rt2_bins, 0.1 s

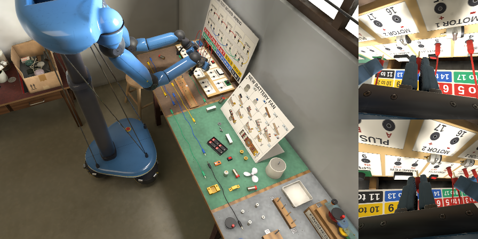R 673 -29 102, 56 31 -77, -47 88 1, 10. L 672 77 101, 57 -30 -77, 47 88 0, 10. Base. Camera -14 -1237 1339, 23 56 -80, 93 -37 0

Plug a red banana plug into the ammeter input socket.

0 135 130 124 128 128 128 254 135 126 124 128 128 128 254 128 128 128
